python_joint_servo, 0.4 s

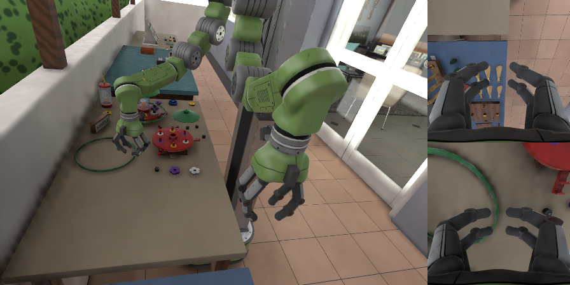R joints -45 22 26 34 150 98 43, 441 165 45, 0 0 -100, -89 46 0, 23, tips 18 -19 130, 18 19 130, -18 19 130, -18 -19 131. L joints 83 0 66 51 70 -160 -15, 133 654 269, 0 0 -100, -100 3 0, 36, tips 18 26 146, 18 -26 146, -18 -26 146, -18 26 146. Torso joints 831. Base. Camera 333 938 611, -22 -81 -54, -97 18 13
right.servo_j([-0.788, 0.387, 0.451, 0.591, 2.617, 1.713, 0.743])
right.gripper.move(0.023)
right.move_thumb(0.018, -0.019, 0.130)
right.move_index(0.018, 0.019, 0.130)
right.move_middle(-0.018, 0.019, 0.130)
right.move_ring(-0.018, -0.019, 0.131)
left.servo_j([1.455, 0.007, 1.152, 0.883, 1.228, -2.789, -0.258])
left.gripper.move(0.036)
left.move_thumb(0.018, 0.026, 0.146)
left.move_index(0.018, -0.026, 0.146)
left.move_middle(-0.018, -0.026, 0.146)
left.move_ring(-0.018, 0.026, 0.146)
torso.move(0.831)
base.move(0.000, 0.000, 0.000)

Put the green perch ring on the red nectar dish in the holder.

right.servo_j([-0.781, 0.583, 0.198, 0.459, 2.718, 1.463, 0.839])
right.gripper.move(0.022)
right.move_thumb(0.018, -0.019, 0.131)
right.move_index(0.018, 0.019, 0.131)
right.move_middle(-0.018, 0.019, 0.131)
left.servo_j([1.457, 0.005, 1.155, 0.883, 1.230, -2.790, -0.258])
left.move_index(0.018, -0.026, 0.147)
left.move_middle(-0.018, -0.026, 0.147)
left.move_ring(-0.018, 0.026, 0.147)
